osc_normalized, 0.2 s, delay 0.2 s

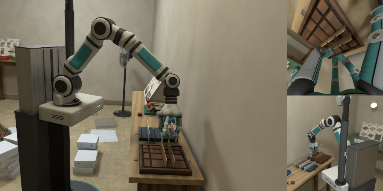R 640 -21 103, 16 -30 -94, 96 28 7, 13, tips 0 -15 146, 112 -36 129, 8 11 146, -9 12 146, -112 -36 129. Base. Camera 798 -960 551, -30 92 -27, 94 33 7

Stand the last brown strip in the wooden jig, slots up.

[-0.049, 0.113, 0.004, 0.237, -0.161, -0.425, 0.84, 0.000, 0.000, 0.000, 0.000, 0.000, 0.000, 0.000, 0.000, 0.000, 0.000, 0.000, 0.000, 0.000, 0.000, 0.000, 0.000, 0.000, 0.000]
